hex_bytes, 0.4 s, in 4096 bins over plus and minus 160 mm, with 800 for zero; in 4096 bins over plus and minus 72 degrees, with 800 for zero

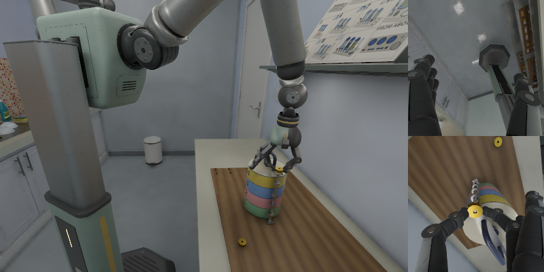R 253 305 535, 0 100 0, -95 0 31, 18, tips 0 -20 144, 23 85 143, 0 16 146, -23 78 145. L -526 -4 1191, 0 100 0, 90 0 -44, 126, tips 0 76 145, 23 -74 147, 0 -74 147, -23 -74 147. Base. Camera 1367, 1 35 94, 100 -2 0

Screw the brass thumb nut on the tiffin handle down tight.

8088087FC800800800D6480071985A800800800800948891800800800800800800800800800000800800800800800800800800800800800800800800800
